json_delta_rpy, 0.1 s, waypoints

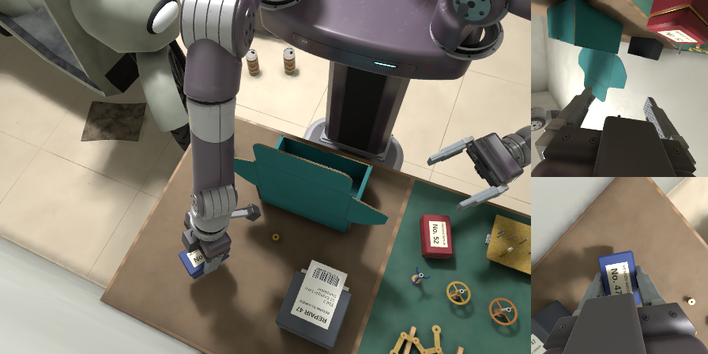R 595 -146 86, 29 -19 -94, -55 -84 0, 56. L 288 261 152, 72 -69 -7, 69 72 -4, 94. Base. Camera 708 131 926, -35 -24 -91, -40 91 -9

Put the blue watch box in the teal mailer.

{"right": {"position": {"x": -3.2, "y": -4.9, "z": 16.1}, "rotation": {"roll": 0.5, "pitch": -0.2, "yaw": 0.1}, "grip": 0.50}, "left": {"position": {"x": 0.0, "y": -0.1, "z": 0.1}, "rotation": {"roll": 0.1, "pitch": -0.1, "yaw": 0.0}}, "base": {"forward": -0.1, "left": 0.0, "turn_left": 0.0}}
